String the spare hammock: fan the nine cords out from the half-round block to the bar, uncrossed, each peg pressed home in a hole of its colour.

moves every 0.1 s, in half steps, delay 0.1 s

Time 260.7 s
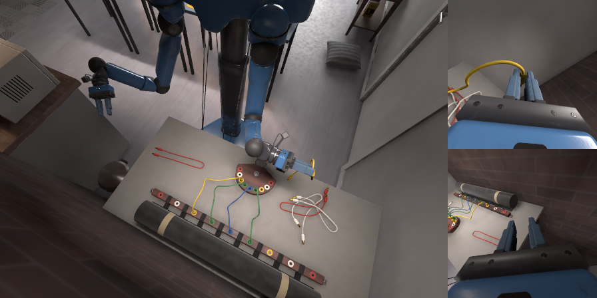C564 R359699387515542411401500483027e406728459 L578683309587491452459434437014e534733403

L450556398530514491500
L450556398528516490500
L451558401528520490500
L453562406528522490500
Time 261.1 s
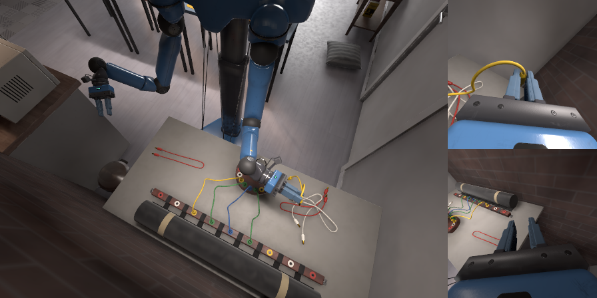C564 R359699387515542411401500483027e406728459 L567697287581497442447454429014e532730394

L454568409528522490500
L459574413528524490500
L463580419527526492500
L468584427527526492500
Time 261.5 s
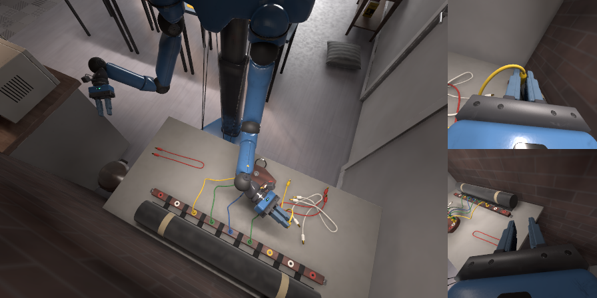C564 R359699387515542411401500483027e406728459 L558712266571505430433474431014e530726385

L473586436525526493500
L480586446521526496500
L485582454520524498500
L488576462518522499500
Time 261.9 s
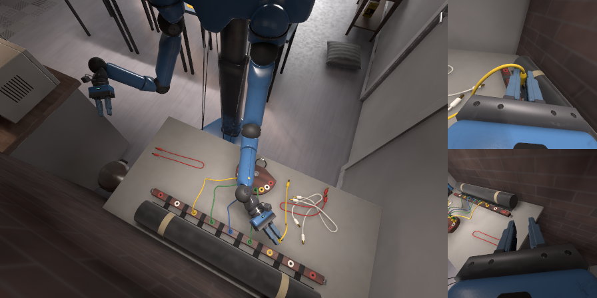C564 R359699387515542411401500483027e406728459 L552732252557516419420490441014e530722379

L491568470515520500500
L495540482509512499500
hold
hold
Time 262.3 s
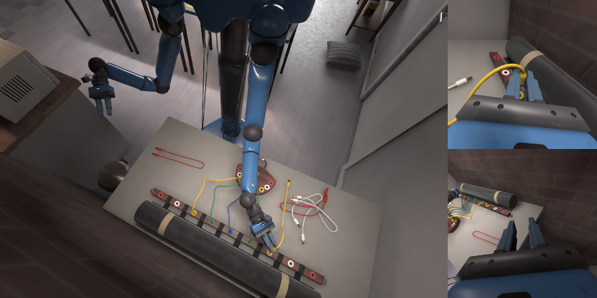C564 R359699387515542411401500483027e406728459 L550746246546525415412497452014e531720374

hold
hold
hold
hold
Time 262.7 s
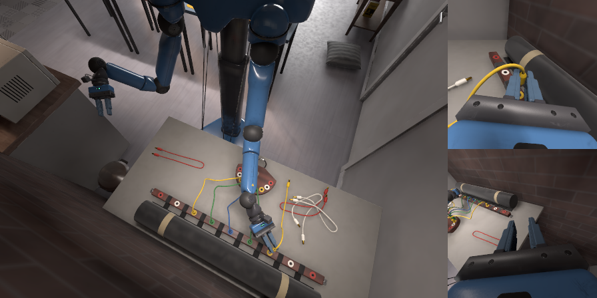C564 R359699387515542411401500483027e406728459 L550746246546525415412497452014e531720374

L501500498
hold
hold
hold
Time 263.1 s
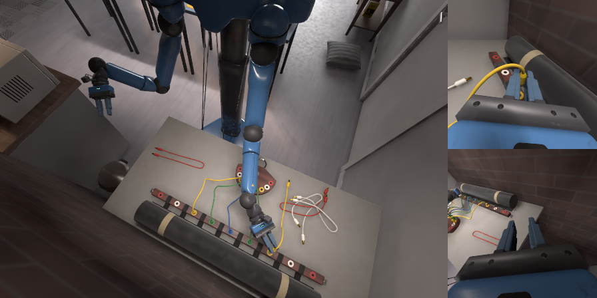C564 R359699387515542411401500483027e406728459 L550746245546525415412497452014e531720374

hold
L499522493504506500500
L497542486509512499500
L497544486509512499500
L497536492508508501500
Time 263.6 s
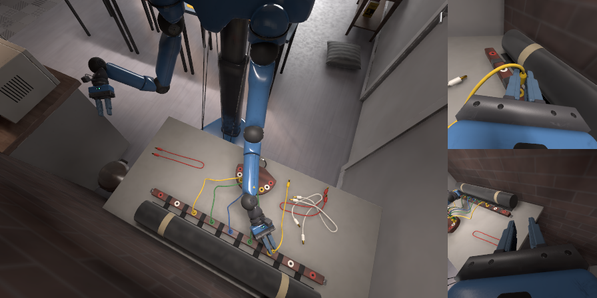C564 R359699387515542411401500483027e406728459 L549752243542528414410499456014e532719373

L497524497
L499512497502502501500
L498506499503502499500
hold
